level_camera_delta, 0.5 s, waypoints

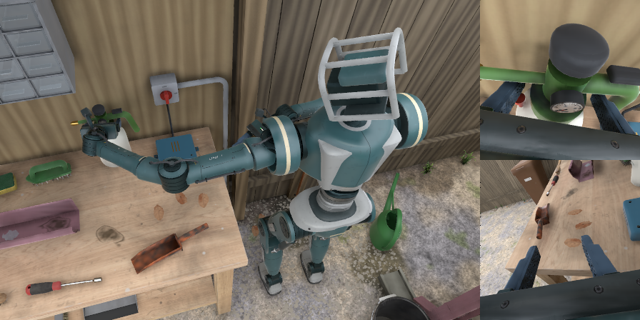R 44 1075 783, -76 37 -54, -52 16 84, 60. L -452 1058 887, -14 51 85, 99 0 16, 93. Camera 1260, 3 82 57, 100 -4 0

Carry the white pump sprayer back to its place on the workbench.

R500500500 L505485467499500499500
